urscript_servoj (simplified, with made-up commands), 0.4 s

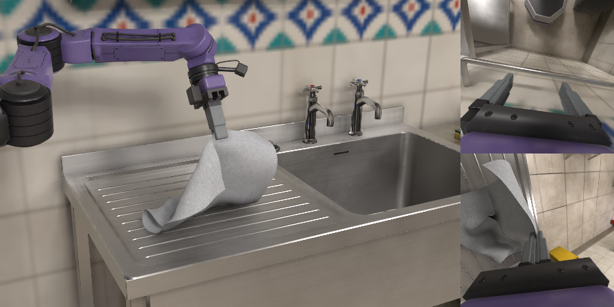R joints 101 11 -93 99 -155 92 -45, 154 -665 237, -49 -5 -87, -87 0 49, 2. L joints 137 -7 41 56 10 -104 70, 553 -6 351, 0 0 -100, 0 100 0, 94. Torso joints 840. Camera -1068 -110 683, 85 -40 -34, -43 -90 0
right: servoj([1.7676, 0.1899, -1.6296, 1.7299, -2.7087, 1.6025, -0.7892])
right: rq_move(249)
left: servoj([2.3949, -0.1249, 0.7163, 0.9781, 0.1819, -1.8162, 1.2271])
left: rq_move(0)
set_torso([0.840])

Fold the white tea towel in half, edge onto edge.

right: servoj([1.8033, 0.2048, -1.7917, 1.7301, -2.7859, 1.6601, -0.9209])
right: rq_move(245)
left: servoj([2.4012, -0.1213, 0.7175, 0.9870, 0.1813, -1.8130, 1.2273])
